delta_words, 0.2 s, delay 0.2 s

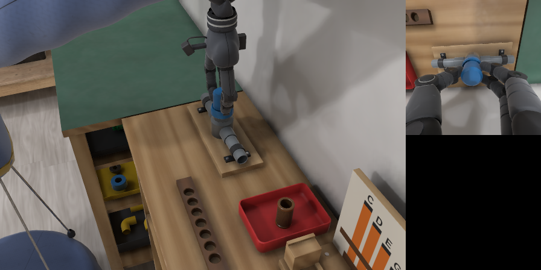R 26 571 783, 0 100 0, -20 0 98, 31, tips 0 -32 177, 15 22 177, -15 21 177. Camera 1466, -2 66 75, 100 3 0

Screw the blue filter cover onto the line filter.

R right 5 down 1 away 1 cw 46 close 15t500529490i500486495m500486495
